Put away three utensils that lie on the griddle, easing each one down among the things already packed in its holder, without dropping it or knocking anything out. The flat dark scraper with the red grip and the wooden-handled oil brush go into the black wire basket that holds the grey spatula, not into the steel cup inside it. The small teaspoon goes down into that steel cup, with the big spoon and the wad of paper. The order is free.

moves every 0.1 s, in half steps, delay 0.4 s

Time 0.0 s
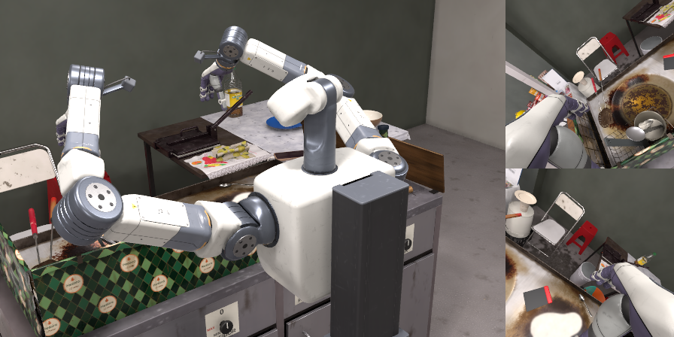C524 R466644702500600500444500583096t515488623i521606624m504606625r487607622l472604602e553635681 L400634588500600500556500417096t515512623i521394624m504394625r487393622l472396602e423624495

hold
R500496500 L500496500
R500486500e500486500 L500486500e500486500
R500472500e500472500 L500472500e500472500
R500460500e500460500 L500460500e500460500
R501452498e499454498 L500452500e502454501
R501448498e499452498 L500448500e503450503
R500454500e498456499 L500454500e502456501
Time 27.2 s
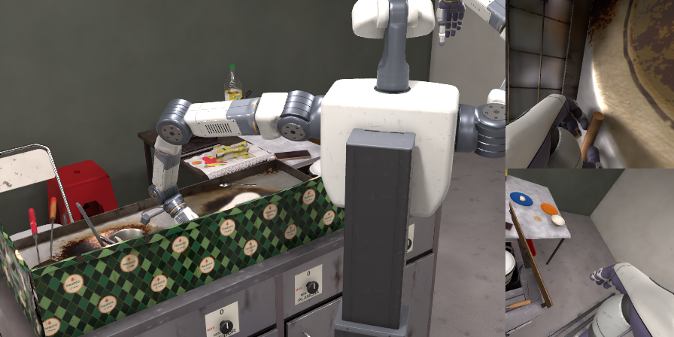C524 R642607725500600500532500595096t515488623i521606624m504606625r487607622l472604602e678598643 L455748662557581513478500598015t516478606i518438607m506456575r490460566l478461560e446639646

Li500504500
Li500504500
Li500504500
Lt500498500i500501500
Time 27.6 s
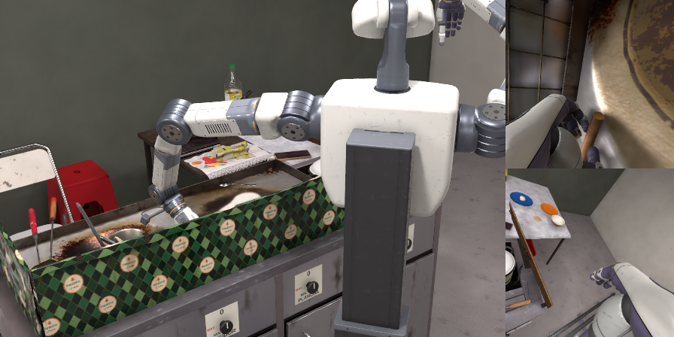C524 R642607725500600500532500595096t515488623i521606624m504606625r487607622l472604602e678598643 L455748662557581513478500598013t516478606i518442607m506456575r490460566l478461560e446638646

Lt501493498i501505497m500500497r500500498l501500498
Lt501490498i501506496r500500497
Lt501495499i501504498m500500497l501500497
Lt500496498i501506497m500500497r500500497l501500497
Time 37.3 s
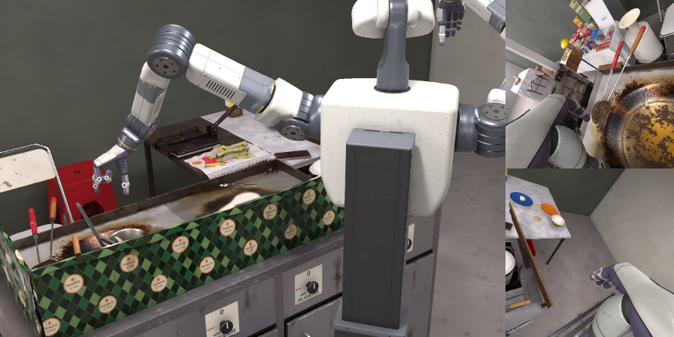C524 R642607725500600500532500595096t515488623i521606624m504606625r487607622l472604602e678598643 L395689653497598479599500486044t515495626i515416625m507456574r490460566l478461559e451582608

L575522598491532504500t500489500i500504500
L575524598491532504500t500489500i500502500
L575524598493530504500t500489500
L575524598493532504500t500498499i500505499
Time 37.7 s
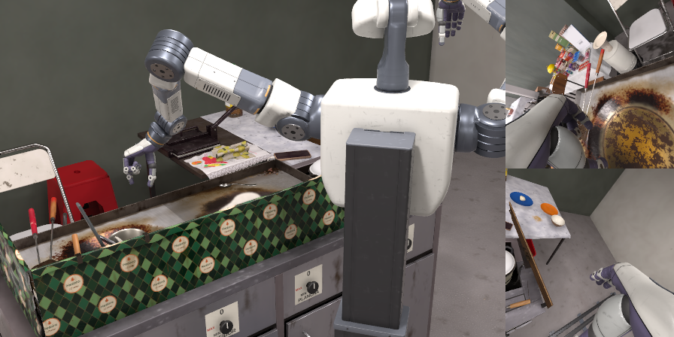C524 R642607725500600500532500595096t515488623i521606624m504606625r487607622l472604602e678598643 L411693674489596474593501463029t515488624i515431625m507456574r490460566l478461559e448587617

L574526596492532506500t500492498i501512497m500500498r500500498l501500498
L575528598494532507500t500499500i500502500m499500500r501500500l501500500
L577530599494532507500t501491499i501506499m500500499r500500499l500500499
L575530598494532507500t500500501i499493502m500500502r500500501l500500501
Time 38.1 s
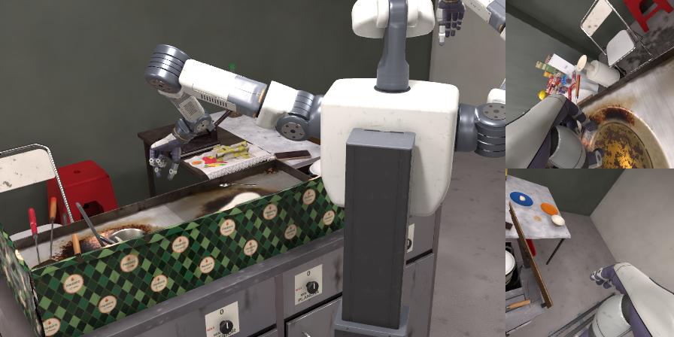C524 R642607725500600500532500595096t515488623i521606624m504606625r487607622l472604602e678598643 L427698694480594472582500443016t515475624i515433625m507456574r490460566l478461559e445598629

L576530597494532507500
L576532597496532507500
L574532596496532509500
L572536595497532510500e552590563
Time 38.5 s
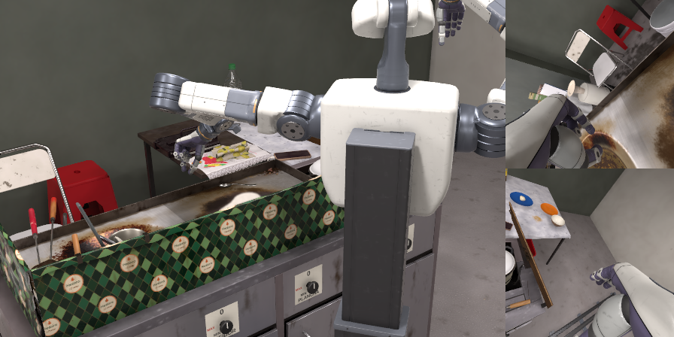C524 R642607725500600500532500595096t515488623i521606624m504606625r487607622l472604602e678598643 L442703715469591472567500426007t516470623i516440624m506456573r490460565l479461559e443617640

L574538596497532510500e560578563
L574540596497532510500
L571546593498532508500
L567550590500532508500
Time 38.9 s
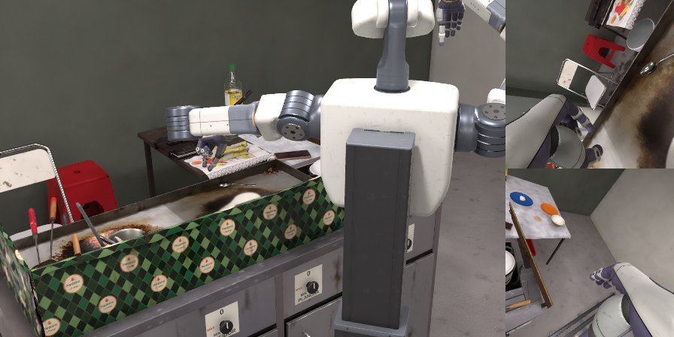C524 R642607725500600500532500595096t515488623i521606624m504606625r487607622l472604602e678598643 L457710735459588477548500412012t515472624i515434626m507456575r490460566l479461559e449642652

L561554584500528508500
L550554571500522506500
L537554557501516504500
L521542539501510502500
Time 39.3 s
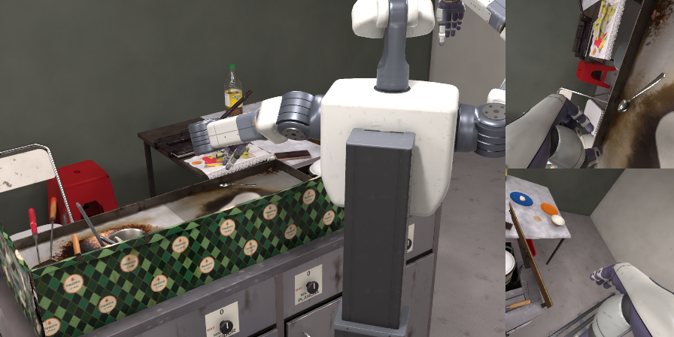C524 R642607725500600500532500595096t515488623i521606624m504606625r487607622l472604602e678598643 L472719755449585485527500404012t515472624i515434626m507456575r490460566l479461559e463657665

L509526521
L502514509
hold
hold
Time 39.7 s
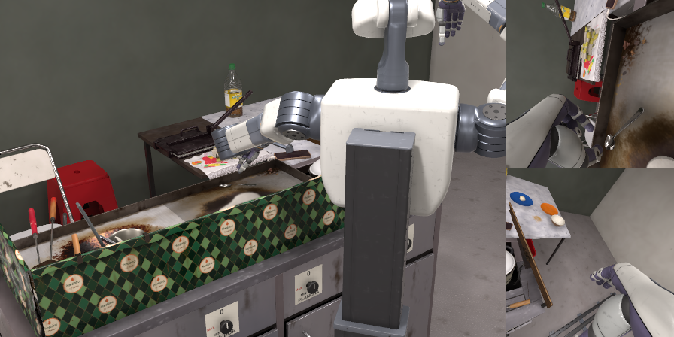C524 R642607725500600500532500595096t515488623i521606624m504606625r487607622l472604602e678598643 L482729769444582492514500401012t515472624i515434626m507456575r490460566l479461559e479666675

hold
hold
L499518498
L497536497
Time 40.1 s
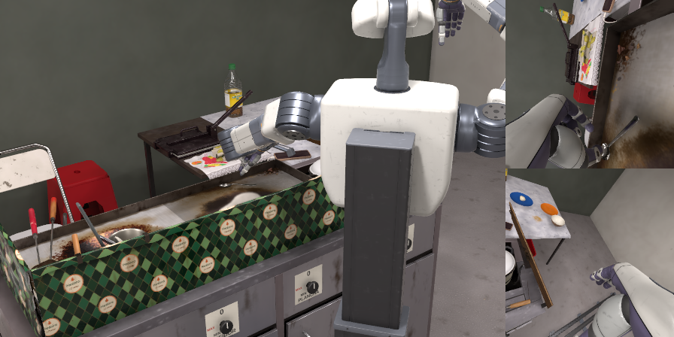C524 R642607725500600500532500595096t515488623i521606624m504606625r487607622l472604602e678598643 L483732771443582493512500401012t515472624i515434626m507456575r490460566l479461559e483667677

L497546497
L501546498499500502500
L501538498
L501530498
L500520500
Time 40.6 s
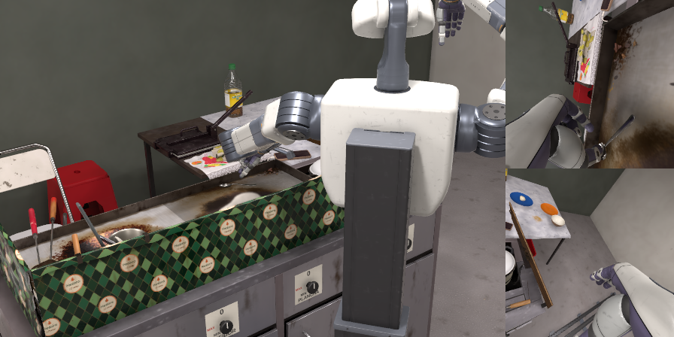C524 R642607725500600500532500595096t515488623i521606624m504606625r487607622l472604602e678598643 L482735771443582493513500401012t515472624i515434626m507456575r490460566l479461559e484668676

L500514500
L500508500
L500504500
hold
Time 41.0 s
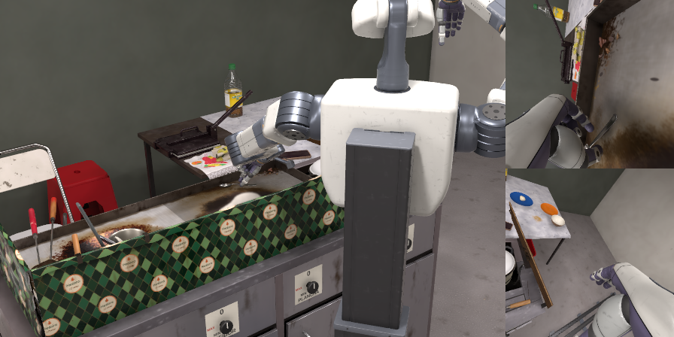C524 R642607725500600500532500595096t515488623i521606624m504606625r487607622l472604602e678598643 L482743771443582493513500401012t515472624i515434626m507456575r490460566l479461559e488672677

Lt501496501i501505500
hold
Lt501495500i501506500
Lt501493500i501507500
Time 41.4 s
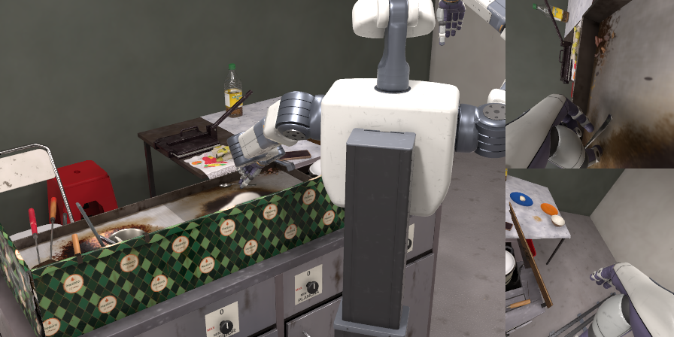C524 R642607725500600500532500595096t515488623i521606624m504606625r487607622l472604602e678598643 L482745771443582493513500401012t515472624i515434625m507456575r490460566l479461559e490672677

Li501506500
Lt500495500i501507500
Lt500494499i501508499
Lt500494500i501509499
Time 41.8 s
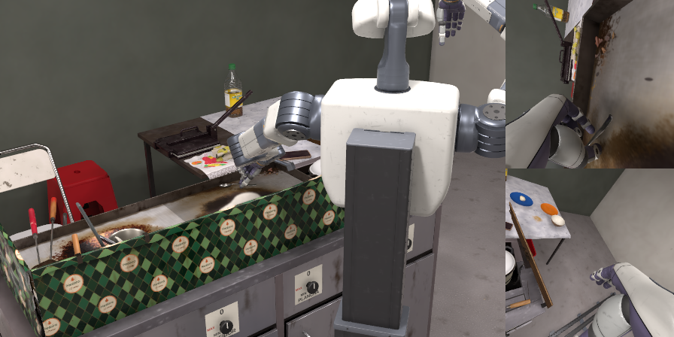C524 R642607725500600500532500595096t515488623i521606624m504606625r487607622l472604602e678598643 L482745771443582493512501401006t515469625i515438626m507456575r490460566l479461559e490672677

Lt500495500
Lt500497499i501508498m500500499
Lt501491496i502513495m500500497r500500498l500500498
Lt502486494i503518493r500500497l501500497
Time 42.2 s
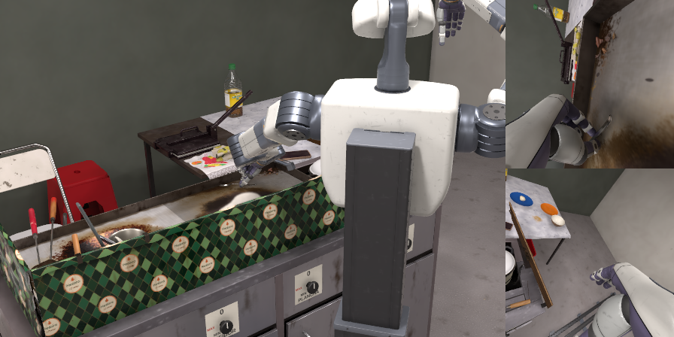C524 R642607725500600500532500595096t515488623i521606624m504606625r487607622l472604602e678598643 L483745771443582493512501401000t515462625i516443627m507456575r490460566l479461559e490672677

Lt502485494m500500497
Lt502484494m500500497r500500497l501499497
L499502498m500500497r500500497
L499496498t503485495m500500497l500500498
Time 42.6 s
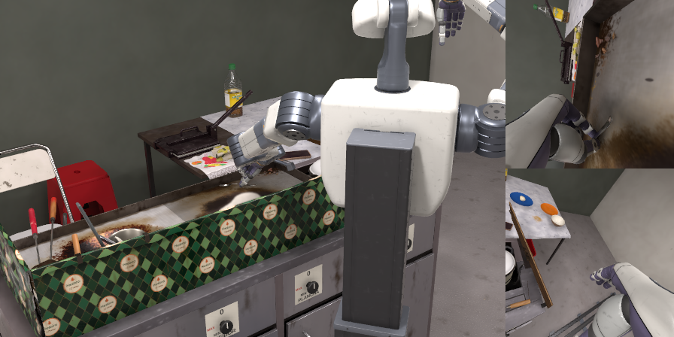C524 R642607725500600500532500595096t515488623i521606624m504606625r487607622l472604602e678598643 L483745771443582493512501401000t514462625i516445626m507456573r490460565l478461558e490672677

L498490499m500500497r500500497l500500498e489490501
L498484499t503489497i502512496m500500497l500500498
L499482498t502495499i501507498m500500497r500499497l500499498
L499476498t502495498m500500497
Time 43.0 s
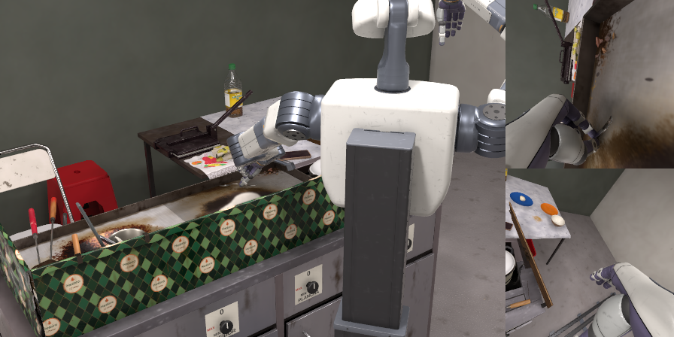C524 R642607725500600500532500595096t515488623i521606624m504606625r487607622l472604602e678598643 L483745771443582493512500401000t514461624i516445626m507456569r490460561l479460555e490672677

L499472496t502493498i502509497r500499499l500499499
L500470492t502490497i502511496r500498499
L499468487t502489496i502512495
L498468483t503488496i502513495
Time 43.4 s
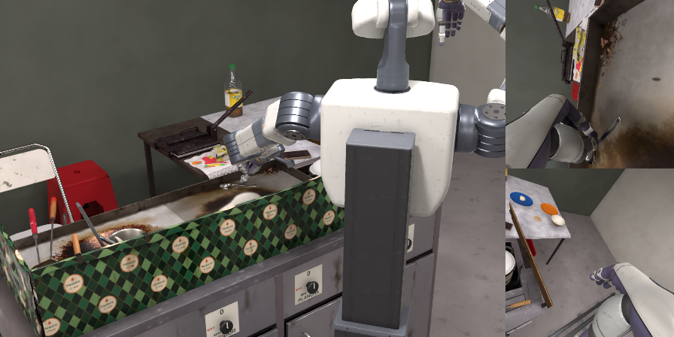C524 R642607725500600500532500595096t515488623i521606624m504606625r487607622l472604602e678598643 L482741770443582493513500401000t514459624i517449625m507456566r490459558l479460553e487670677

L498476485t503487495i502514494m500499500
L500488492t502494498i500506498m500499498r499499498l500499498
Lt502497499i501503499m500499500r499500500l501500500
Lt502497499m500501502r500501502l501501501
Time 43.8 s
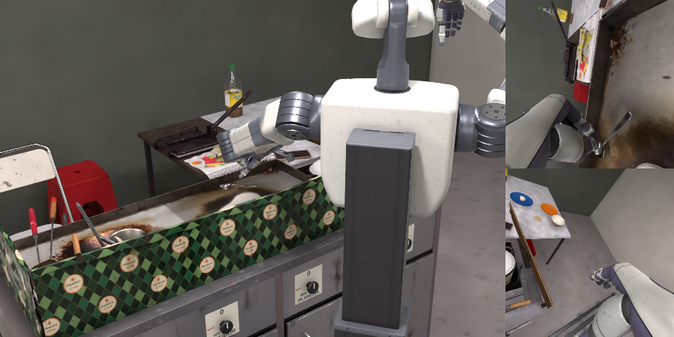C524 R642607725500600500532500595096t515488623i521606624m504606625r487607622l472604602e678598643 L482735768443582493512500401000t513459624i517450625m507456564r490458557l478459552e482668675

Li501503499m500501504r500501503l501501503
Lt501497499i500501500m500501504r500501503l500501503
Li499500500m500500504r500501504l500501503
Lt501496499i500501500m500500504l500501503
